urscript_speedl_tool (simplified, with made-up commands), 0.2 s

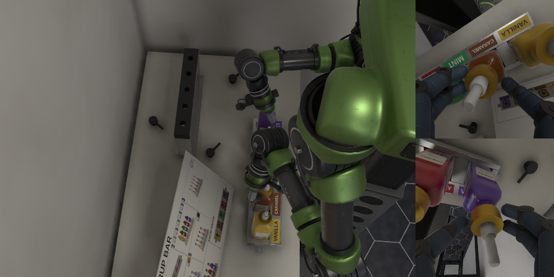R 172 1354 715, 23 96 18, -33 -10 94, 41, tips 0 -30 145, 12 29 147, -12 29 147. L 148 1357 453, 22 98 2, -62 16 -77, 42, tips 0 30 146, 12 -29 146, -12 -29 147. Base. Camera 1548, -1 91 41, 100 1 0

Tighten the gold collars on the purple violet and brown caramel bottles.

right: speedl(in_tool([0.003, 0.002, -0.001, 0.00, 0.00, 0.00]), a=5)
right: rq_move(170)
right: set_thumb([0.000, 0.000, 0.000])
right: set_index([0.000, 0.000, 0.000])
right: set_middle([0.000, 0.000, 0.000])
left: speedl(in_tool([0.002, 0.000, 0.001, 0.00, 0.00, 0.00]), a=5)
left: rq_move(171)
left: set_thumb([0.000, 0.000, 0.000])
left: set_index([0.000, 0.000, 0.000])
left: set_middle([0.000, 0.000, 0.000])
set_base([0.000, 0.000, 0.00])
